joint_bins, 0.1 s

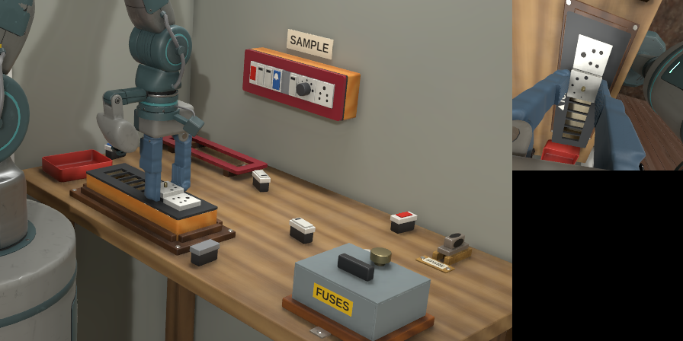R joints -30 18 138 2 24 -85, 335 180 66, 0 1 -100, -92 -39 0, 44. Torso joints 139. Camera -10 -1122 581, 35 88 -33, 93 -35 7

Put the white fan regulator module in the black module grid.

128 128 128 128 128 128 166 128
